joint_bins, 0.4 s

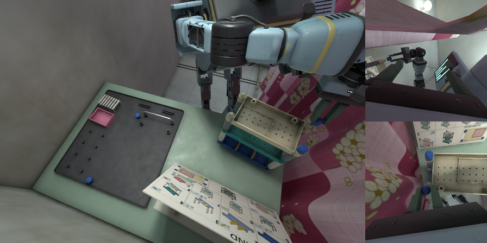R joints 142 -3 -95 70 -82 98 -79, 530 41 289, 30 -18 -94, -50 -86 1, 22. L joints -24 4 3 143 -12 51 104, 252 223 224, 55 -24 80, -81 9 58, 110. Torso joints 428. Base. Camera 682 -383 741, -45 6 -89, 20 98 -3

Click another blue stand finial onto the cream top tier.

126 132 126 137 124 123 133 1 128 128 128 128 128 128 128 255 128 128 128 128
